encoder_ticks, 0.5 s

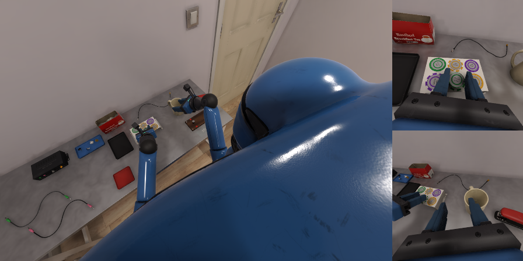R joints 26 -4 130 37 -84 143, 513 -274 960, 76 30 -57, 37 -93 0, 51. L joints -38 5 101 -26 -55 -150, 566 -58 862, 81 -18 -56, -21 -98 0, 36. Torso joints 630. Base. Camera 80 -42 1538, 37 -31 -88, -65 -76 0
2339,2006,3527,2473,1096,3680,51,1621,2106,3194,1756,1420,346,36,630,0,0,2048

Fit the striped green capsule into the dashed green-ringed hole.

2339,2006,3527,2473,1096,3680,51,1621,2104,3186,1753,1430,352,51,630,0,0,2048
